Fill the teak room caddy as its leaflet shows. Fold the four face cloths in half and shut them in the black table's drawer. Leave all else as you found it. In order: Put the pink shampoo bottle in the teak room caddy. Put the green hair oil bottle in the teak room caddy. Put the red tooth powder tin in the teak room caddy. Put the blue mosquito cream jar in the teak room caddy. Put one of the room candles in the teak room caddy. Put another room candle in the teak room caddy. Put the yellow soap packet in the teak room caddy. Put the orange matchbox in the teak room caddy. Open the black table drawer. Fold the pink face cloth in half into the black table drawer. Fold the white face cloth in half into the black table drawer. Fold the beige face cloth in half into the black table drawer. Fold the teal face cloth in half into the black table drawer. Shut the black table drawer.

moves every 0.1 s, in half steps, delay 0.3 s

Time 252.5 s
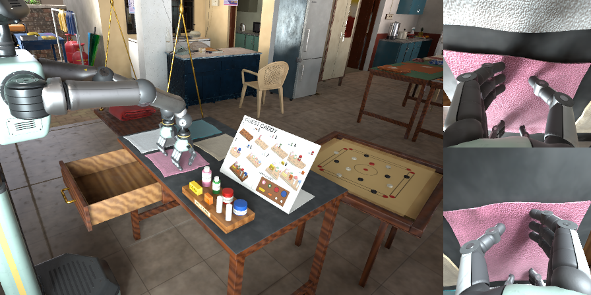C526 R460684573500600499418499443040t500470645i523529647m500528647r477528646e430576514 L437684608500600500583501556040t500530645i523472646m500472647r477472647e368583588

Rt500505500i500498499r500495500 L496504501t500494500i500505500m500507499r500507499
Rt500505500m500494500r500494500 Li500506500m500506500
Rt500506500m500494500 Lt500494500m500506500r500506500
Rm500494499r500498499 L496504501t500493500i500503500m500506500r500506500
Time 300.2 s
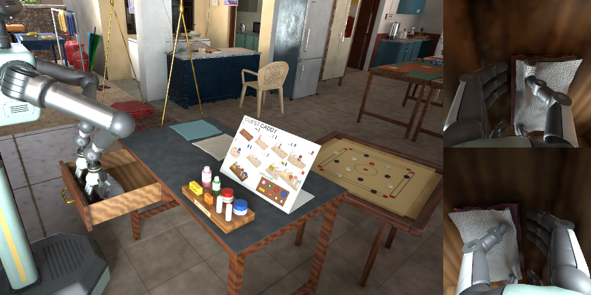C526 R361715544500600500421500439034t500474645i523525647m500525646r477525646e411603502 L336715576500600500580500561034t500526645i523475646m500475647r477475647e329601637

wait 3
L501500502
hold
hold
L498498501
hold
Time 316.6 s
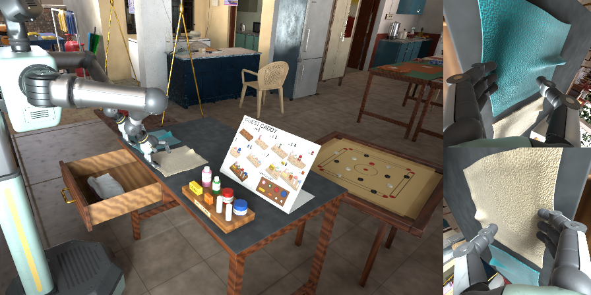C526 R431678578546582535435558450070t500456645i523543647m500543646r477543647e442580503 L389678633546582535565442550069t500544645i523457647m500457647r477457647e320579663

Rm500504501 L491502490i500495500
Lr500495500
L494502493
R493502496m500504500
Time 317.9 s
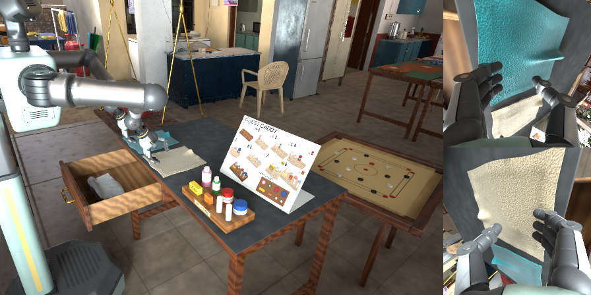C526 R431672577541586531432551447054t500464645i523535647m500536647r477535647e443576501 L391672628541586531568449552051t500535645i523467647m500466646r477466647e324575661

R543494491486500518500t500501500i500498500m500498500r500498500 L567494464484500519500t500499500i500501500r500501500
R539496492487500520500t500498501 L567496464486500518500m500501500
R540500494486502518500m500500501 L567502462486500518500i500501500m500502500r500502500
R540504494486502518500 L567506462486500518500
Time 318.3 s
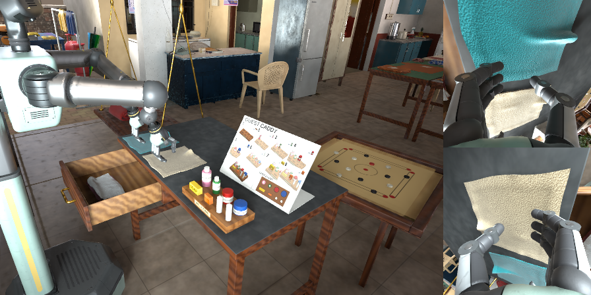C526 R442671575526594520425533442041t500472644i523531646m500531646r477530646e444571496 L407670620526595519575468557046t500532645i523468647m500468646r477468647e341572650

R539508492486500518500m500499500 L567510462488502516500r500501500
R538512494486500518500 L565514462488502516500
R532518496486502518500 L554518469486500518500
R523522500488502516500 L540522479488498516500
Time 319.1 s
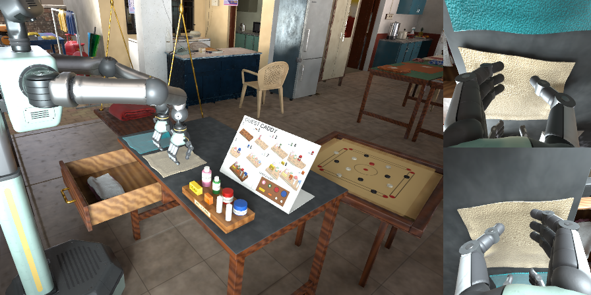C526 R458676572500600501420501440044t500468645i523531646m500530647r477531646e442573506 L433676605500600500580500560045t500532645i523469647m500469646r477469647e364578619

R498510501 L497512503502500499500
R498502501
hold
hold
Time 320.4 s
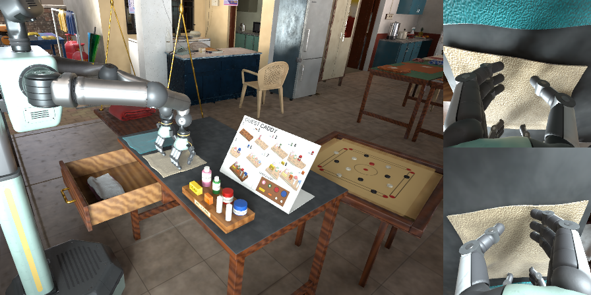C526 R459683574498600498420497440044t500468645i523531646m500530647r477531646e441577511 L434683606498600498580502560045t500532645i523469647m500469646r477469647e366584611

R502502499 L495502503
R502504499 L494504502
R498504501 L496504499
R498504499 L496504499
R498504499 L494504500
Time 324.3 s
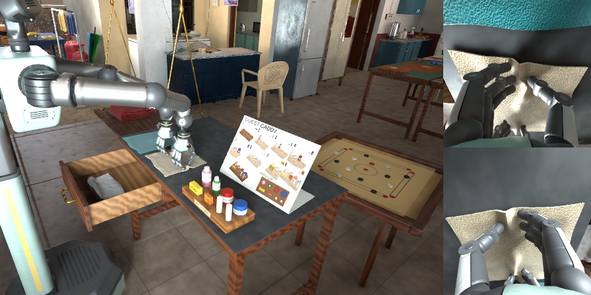C526 R459684573498600498420497440027t500467645i523510648m500512648r477521647e441578512 L434684606499600498580502560014t500524643i523483645m500492645r477494645e367585609

R496500499t500513496i500492497m500492497r500492498 Lt500489496i500505499m500510497r500505499
R498502499i500494499m500491498 Li500504500m500511497
R498502499t500511496r500497500 Lt500488496i500504500r500504500
R498504499t500512496i500495499m500489497r500497500 L494504502t500487495m500512496
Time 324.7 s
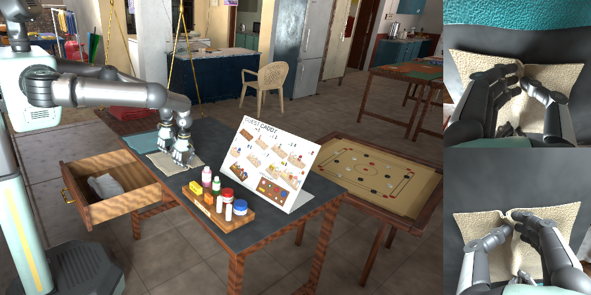C526 R460684574498600499420497440003t500482641i523497642m500503644r477509643e441578512 L435685606498600498580502560003t500516642i523493643m500495645r477504642e367585610

R498504499t500513495i500495498 Li500504499m500512496r500503500
Rt500514495i500495498m500489496r500498500 Lt500486494m500513496r500503499
Rm500489496r500498500 Lr500503499
Lt500485494i500503499r500503499
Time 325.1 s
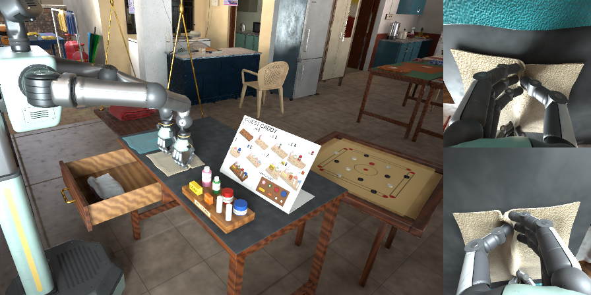C526 R460684574498600499420498440002t500482642i523495643m500502645r477504643e441578512 L435684606499600498580502560002t500516642i523496644m500496646r477507643e367585609

Rt500515494m500488496 Lm500513495
Rr500499500
Lm500514495
Rr500499500
Lt500484493
Rm500488495
R498498499 L496498501
R498482499 L496482501
R498464499501500498500t500516494 L496464501i500502500
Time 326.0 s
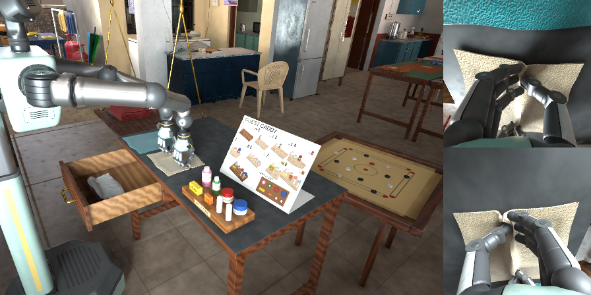C526 R459684574498600499420498440002t500482643i523493643m500502646r477501643e441578512 L435684606499600498580502560002t500516643i523499643m500496646r477508643e367585609

R496444499m500487495 L494444502501500498500m500515494
R494434500501500498500r500499500 L493434498
R494432500e503454495 L492432500501498498500i500502499m500516493e499450521
R493434498t500516493e499446498 L491432498t500484493e498444515
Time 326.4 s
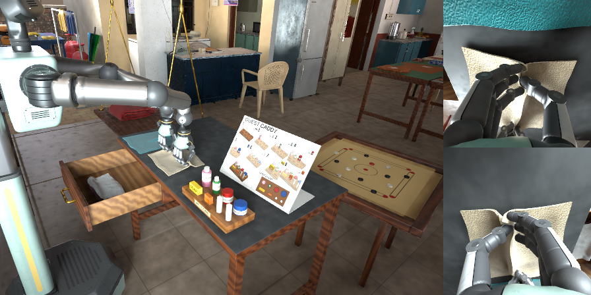C526 R460680574499600499420499440002t500482643i523493643m500502646r477501642e441576510 L435679606499600498580502560002t500515643i523499643m500495647r477509643e366582611

R491430498r500499500e498442499 L489430497e495442512
R487434497500500500500e497446497 L484434496e491440513
R482446496t500516493 L481446497i500502499e491452513
R474460496t500516493r500499500 L474458496e489466515
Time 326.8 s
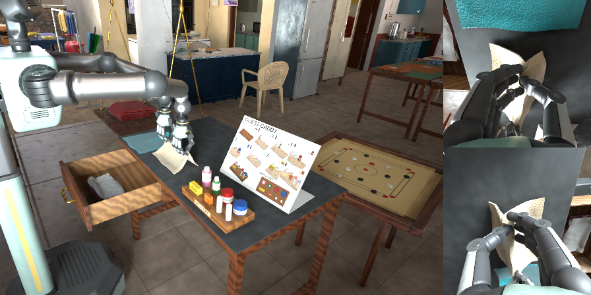C526 R459665573500600500420500439002t500483643i523492643m500502647r477501642e442566507 L434665606500600500579500561002t500515643i523500643m500495648r477509643e365571618

R468472498e496474501 L468472496e485468521
R458480498e494472502 L456482499e481472530
R446484500t500515493r500499499 L446486498
R435486498 L435486498
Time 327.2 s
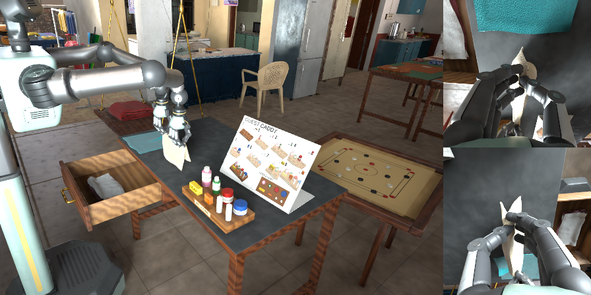C526 R454654572500600500420500439001t500484643i523491642m500504648r477500643e441555504 L429654605500600500579500561002t500514643i523501643m500495648r477509643e361558624

R430488500 L429488498
R428490500r500499500e496486507 L425490499e462480543
R425492499e491476515 L425492497500500500500e463470534
R427494498e494482516 L427494496e465478532
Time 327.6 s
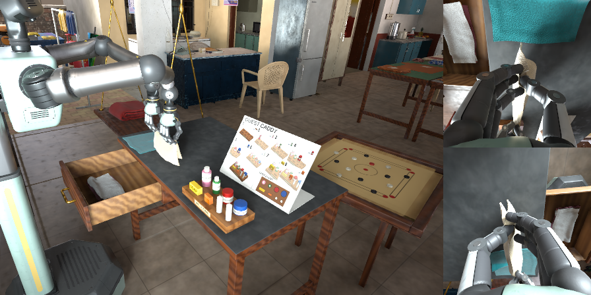C526 R443651572500600500420500439001t500485643i523491642m500504648r477499642e441552503 L418651605500600500579500561002t500514643i523501643m500495648r477509643e355554632

R431498497 L431498495e465490534
R433502495 L431500495
R428504492500498500500 L428502492
R423504491 L425506491
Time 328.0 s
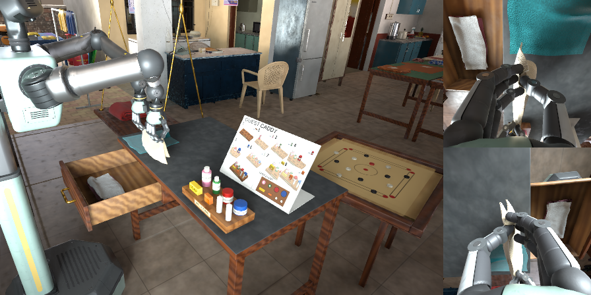C526 R428650572500600500420500439001t500485643i523491642m500504648r477499642e440548505 L402650604500600500579500561002t500514643i523501642m500495648r477509643e346549641

R421506492 L421508490
R423510491 L421510490
R425514491e491506537 L425512489
R436516492 L435516490
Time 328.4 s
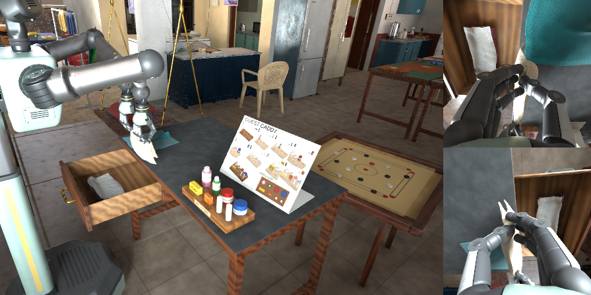C526 R412651570500600500421500439001t500485643i523491642m500504648r477499642e440549508 L387651603500600500579500561002t500514643i523501642m500495648r477509643e339549649

R447516493500500500500 L444518492
R459518494 L459520494
R474522494 L474520494
R486530495 L487528497e506516498
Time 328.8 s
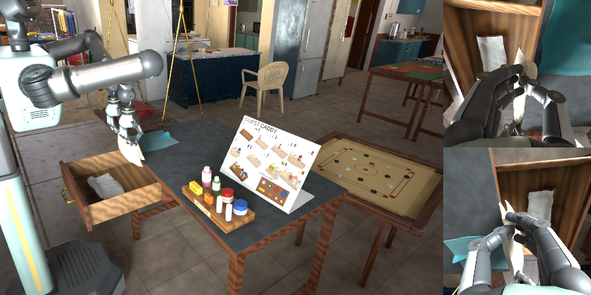C526 R396655568499600500421499439001t500485643i523491642m500504648r477499642e438551516 L370655600500600500579500561001t500514643i523501642m500495648r477509643e332551655

R497540497 L496540499e510524497
R499550498 L499552498
R499556498 L499556498e509554502
R499550498 L498550499
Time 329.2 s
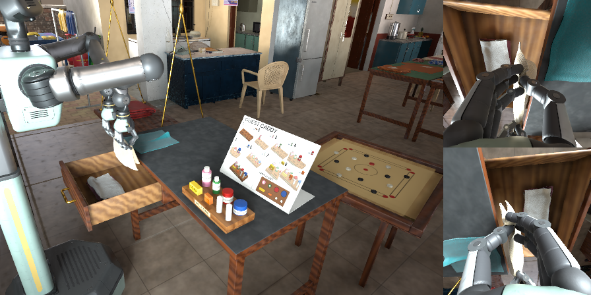C526 R392660567499600500421499439001t500485643i523491642m500504648r477499642e437554519 L367660600500600500579500561001t500514643i523501642m500495648r477509643e332554655

R499540498e501538504 L498538501
R498524499e501528502 L498524499
Re501514502
R499500498
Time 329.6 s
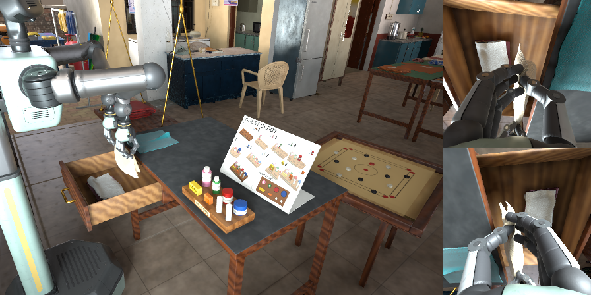C526 R392672567499600500421499439001t500485643i523491642m500504648r477499642e438565522 L367672600500600500579501561001t500514643i523501642m500495648r477509643e334565655

hold
R498498499499500498500
hold
hold
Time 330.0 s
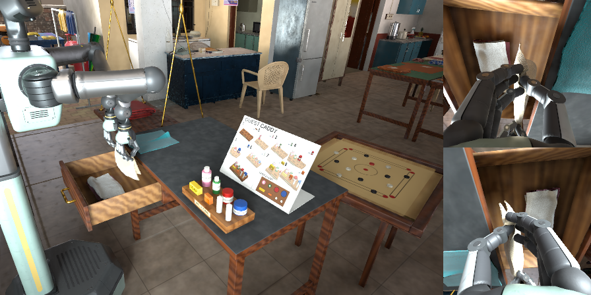C526 R392674567499600500421499439001t500485643i523491642m500504648r477499642e438566522 L367674600500600500579501561001t500514643i523501642m500495648r477509643e334566655

hold
L499500498
R501500498 L501500498
L501500498
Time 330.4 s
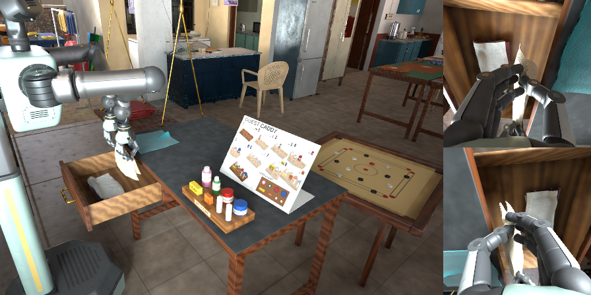C526 R392674567500600499421500439001t500485643i523491642m500504648r477499642e438566522 L367674600500600500579500561001t500514643i523501642m500495648r477509643e334566655

hold
hold
hold
hold
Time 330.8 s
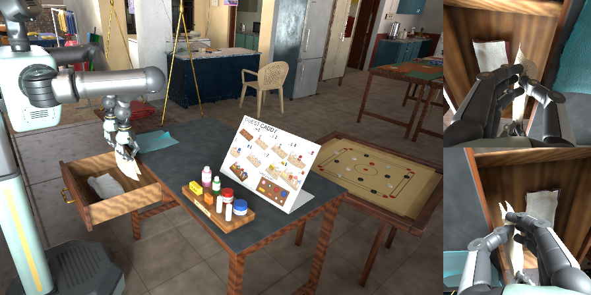C526 R392674567500600499421500439001t500485643i523491642m500504648r477499642e438566522 L367674600500600500579501561001t500514643i523501642m500495648r477509643e334566655

R498510499 L498510499
R495522497 L497522497
R493532496502500499500 L495532495
R490538494 L492538494502500499500
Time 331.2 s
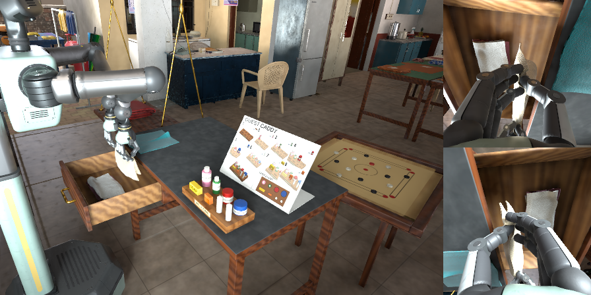C526 R392674567500600500421500439001t500485643i523491642m500504648r477499642e438566522 L367674600500600500579500561001t500514643i523501642m500495648r477509643e334566655

R487540491 L490540492
R484538488 L485538489
R479530483 L477530483
R472524478 L472524478499500498500
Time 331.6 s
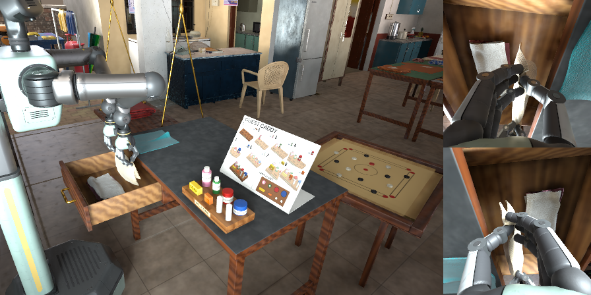C526 R391683566500600500421500439001t500485643i523491642m500504648r477499642e437573523 L366683599500600500579500561001t500514643i523501642m500495648r477509643e336573654

R469524477 L469522475
R471524477 L469524477
R471526477 L471526477
R472526478 L472526478
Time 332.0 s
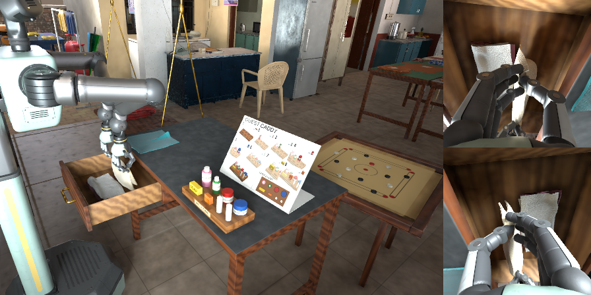C526 R385689562500600500421500439001t500485643i523491642m500504648r477499642e436579524 L361689595500600500579500561001t500514643i523501642m500495648r477509643e337578653

R472526478 L472526478
R472526478 L472524478
R474524480 L474524480e508520490
R477522483500498500500e492518508 L477522483
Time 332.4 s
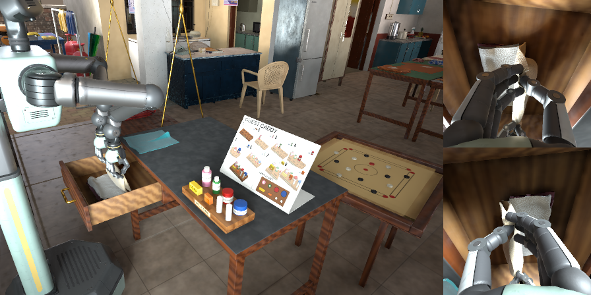C526 R379695557500600500420500439001t500485643i523491642m500504648r477499642e435585526 L354695590500600500579500561001t500514643i523501642m500495648r477509643e338585651

R482516486 L484516486
R487512489 L487512491
L492506494
R498500499
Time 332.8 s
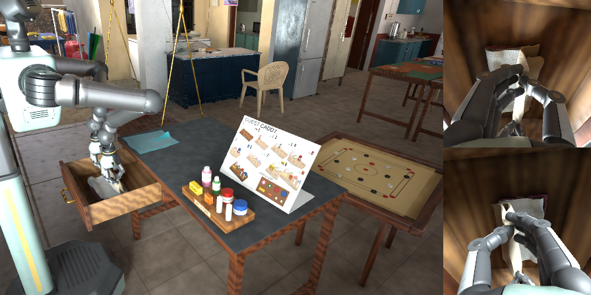C526 R375699554500600500421500439001t500485643i523491642m500504648r477499642e433589527 L350699587500600500579500561001t500514643i523501642m500495648r477509643e339588649

hold
hold
R505490505 L505490505
R513482511 L513482511
R521476515 L519476516
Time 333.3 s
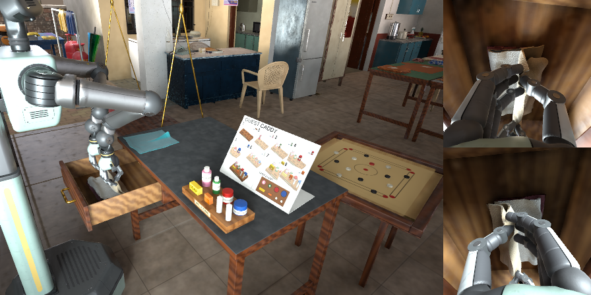C526 R374701553500600500421500439001t500485643i523491642m500504648r477499642e433591527 L349701586500600500579500561001t500514643i523501642m500495648r477509643e339590648

R523474519 L523474519
R528474522 L528474522
R530476521500502500500 L531476523501500502500
R531478523 L531478523
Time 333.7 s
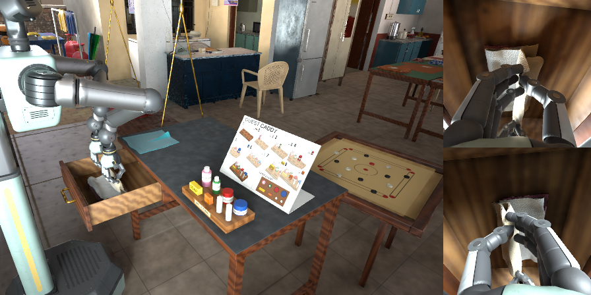C526 R377697556500600500421500439001t500485643i523491642m500504648r477499642e434586526 L352697589500600500579500561001t500514643i523501642m500495648r477509643e338585650

R531480523 L531480523
R533484524 L531486525
R531490525 L531490525
R531494525 L531494525
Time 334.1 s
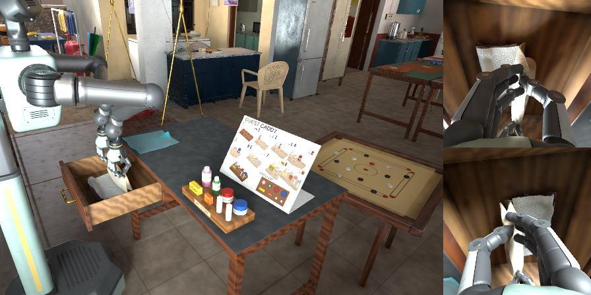C526 R384692561500600500420500439001t500485643i523491642m500504648r477499642e436581524 L359692594499600500579500561001t500514643i523501642m500495648r477509643e337580652

R528496522e499486504 L528496522
R521496515 L521496517
R513496511 L513496511
R506498507 L505498505
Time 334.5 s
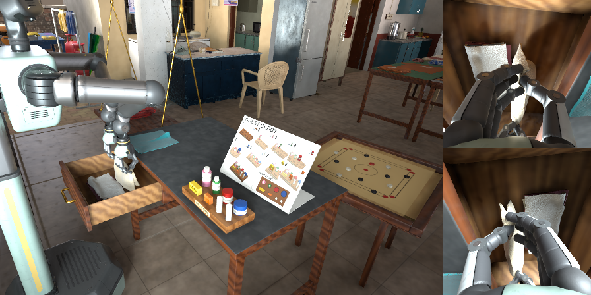C526 R391691566500600500421500439001t500485643i523491642m500504648r477499642e437579523 L366691599499600500579501561001t500514643i523501642m500495648r477509643e336578653

hold
hold
R499498498
hold
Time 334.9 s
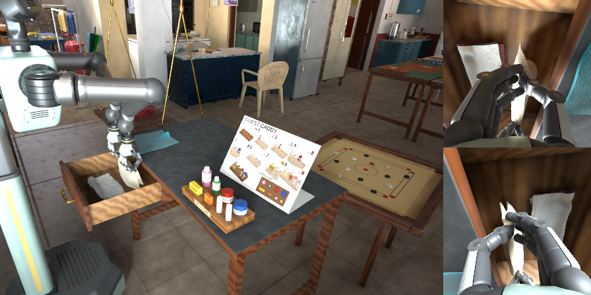C526 R394690569500600500421500439001t500485643i523491642m500504648r477499642e437577524 L369690601499600500579500561001t500514643i523501642m500495648r477509643e336578653

hold
hold
hold
hold
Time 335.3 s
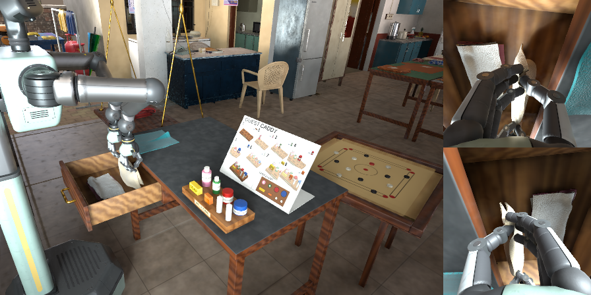C526 R394690569500600500421500439001t500485643i523491642m500504648r477499642e437577524 L369690601499600500579500561001t500514643i523501642m500495648r477509643e336578653

hold
hold
hold
hold
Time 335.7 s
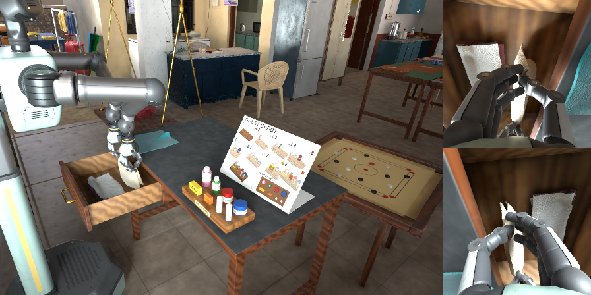C526 R394690569500600500421500439001t500485643i523491642m500504648r477499642e437577524 L369690601499600500579500561001t500514643i523501642m500495648r477509643e336578653

hold
hold
hold
hold
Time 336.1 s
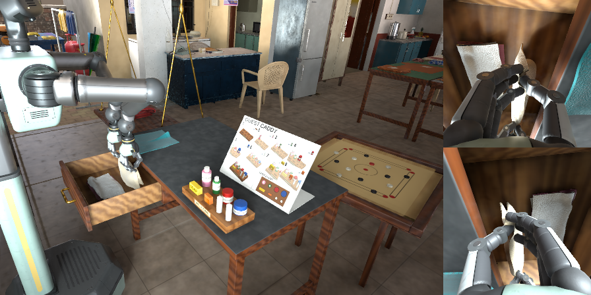C526 R394690569500600500421500439001t500485643i523491642m500504648r477499642e437577524 L369690601499600500579500561001t500514643i523501642m500495648r477509643e336578653

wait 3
Lt500486494i500500501m500515494r500501500
Lt500490496i500498501m500513495r500499500
Lt500493497i500497501m500512495r500498501
Lt500494498i500497501m500511496r500497501
Lt500495498m500510496r500497501
Lt500496498i500498501r500497501
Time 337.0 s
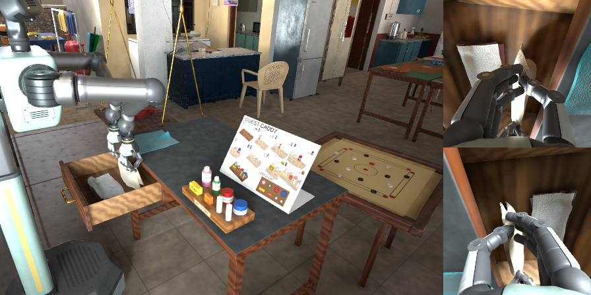C526 R394690569500600500421500439001t500485643i523491642m500504648r477499642e437577524 L369690601499600500579500561001t500514643i523500643m500495648r477508643e336578653

Lt500497499m500509496
Li500498501
Lt500497499r500499501
Lm500508497
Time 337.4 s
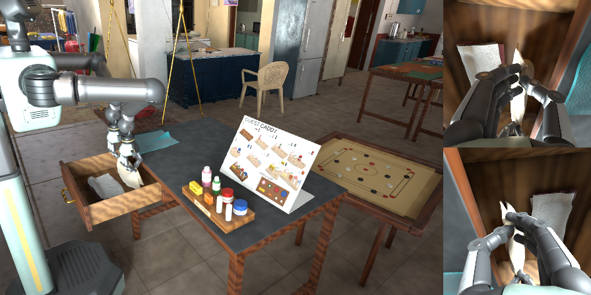C526 R394690569500600500421500439001t500485643i523491642m500504648r477499642e437577524 L369690601499600500579500561002t500515644i523497644m500495648r477505644e336578653

Lt500498499
hold
hold
hold
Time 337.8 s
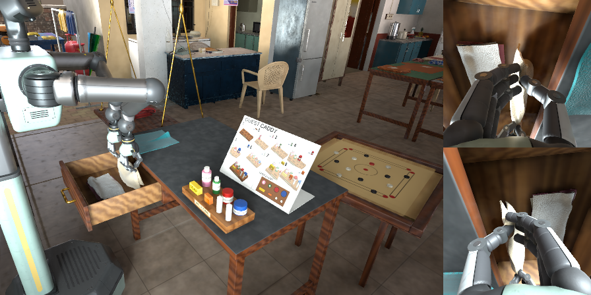C526 R394690569500600500421500439001t500485643i523491642m500504648r477499642e437577524 L369690601499600500579500561002t500515644i523496645m500495648r477503645e336578653

hold
hold
hold
R498496499 L499496498
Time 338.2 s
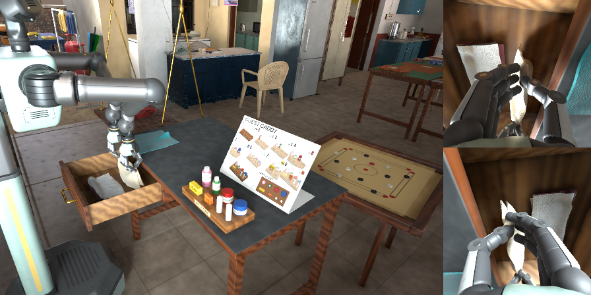C526 R394690569500600500421500439001t500485643i523491642m500504648r477499642e437577524 L369690601499600500579500561002t500516644i523496645m500496648r477503645e336578653

R495486495t500512495i500500501m500487494r500501501 L497484497t500495498i500501500m500508496r500501499
R492472494t500509496i500502501m500488494r500502501 L492472494t500494498e501478502
R487462489t500508497i500502501m500489495r500503501 L485462489499500498500
R479460485t500506497i500503501r500503501 L481460484
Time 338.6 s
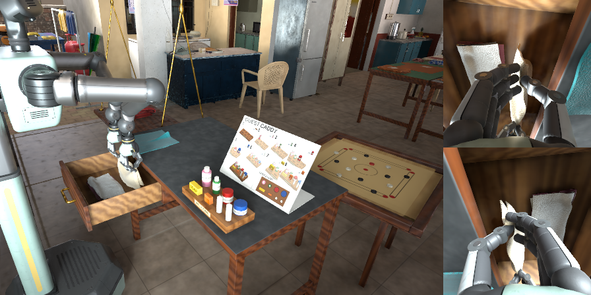C526 R394690569500600500421500439001t500485643i523491642m500504648r477499643e437577524 L369690601499600500579500561002t500516644i523496645m500496648r477503645e336577653

R475466482t500505498m500490496 L477466481m500509496
R472478478i500502501r500502501 L474476478
R467484476t500505498m500491496 L469482475
R462486473t500504499 L461486471
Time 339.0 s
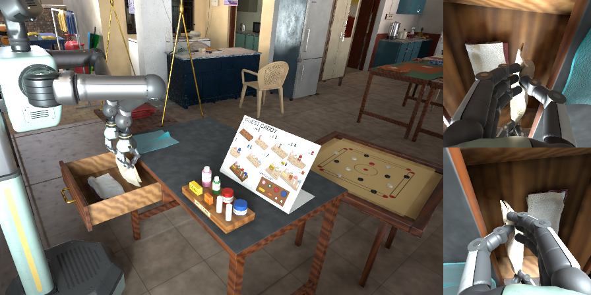C526 R392683567500600501421500439002t500485643i523493643m500504648r477502644e437573523 L367683599500600500579500561002t500516644i523496645m500496648r477504645e335573654

R459488469i500501501 L458490467
R456490466 L456492466
R456496466 L456496466e516502490
R454500467 L455500464
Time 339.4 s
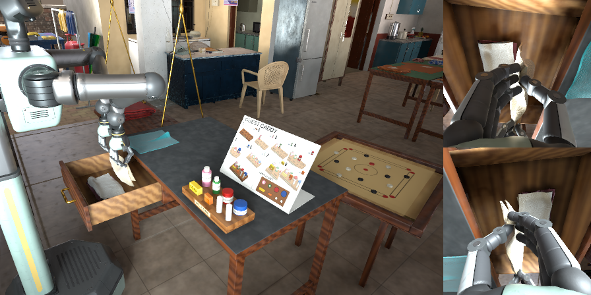C526 R385679562500600500421500439002t500484643i523494644m500504648r477503644e437572524 L360679594500600500579500561002t500516644i523497645m500496648r477504645e336571654

R454504467r500501500 L455504464
R458508467e482514527 L458508467
R474516478 L472516478
R490524492 L490524492
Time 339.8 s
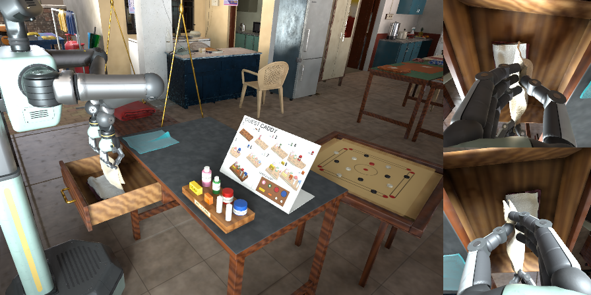C526 R375678555500600500421500439002t500484643i523495645m500504648r477503645e435574527 L351678587500600500579500561002t500516644i523497645m500496648r477504645e340572651

R508530506 L508530506
R522532515 L521530517
R531524523 L529524523
R536516526 L536516526
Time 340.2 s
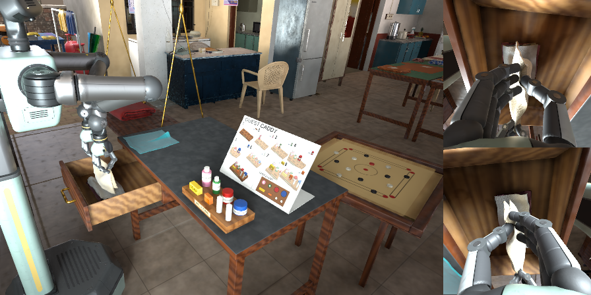C526 R370682550500600500421500439002t500484643i523495645m500504648r477504645e433579531 L345682583500600500579500561002t500516644i523497645m500496648r477504645e342579649

R536512528 L537512530
R536510526 L536510528
R533506524 L533506524
R529504523 L531504523e495490505
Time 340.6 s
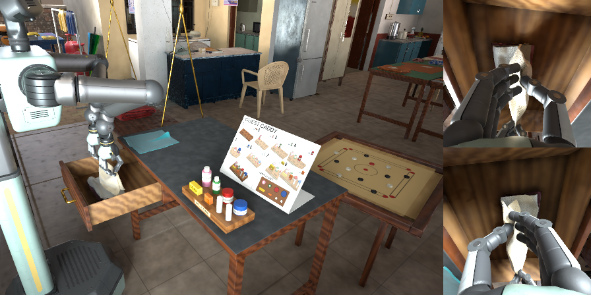C526 R376687555500600500420500439002t500484643i523495645m500504648r477504645e435580527 L351687587500600500579500561002t500516644i523497645m500496648r477504645e339580651

R523504517 L523504519
R515502511 L516502512
R508500506 L505500505
hold
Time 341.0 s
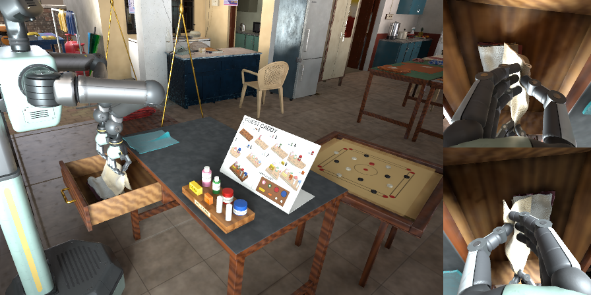C526 R384689561500600500420500439002t500484643i523495645m500504648r477504645e436579524 L360689594500600500579500561002t500516644i523497645m500496648r477504645e337578653

hold
hold
hold
hold
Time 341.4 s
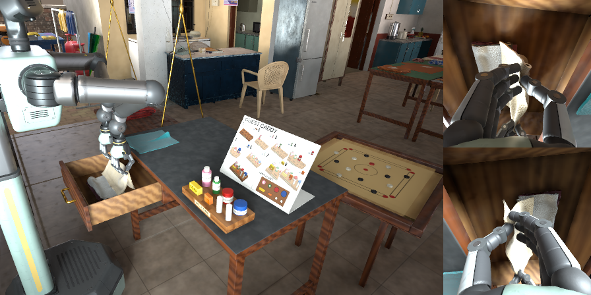C526 R386690563500600500421500439002t500484643i523495645m500504648r477504645e436579524 L361690595500600500579500561002t500516644i523497645m500496648r477504645e337578653

hold
hold
hold
hold
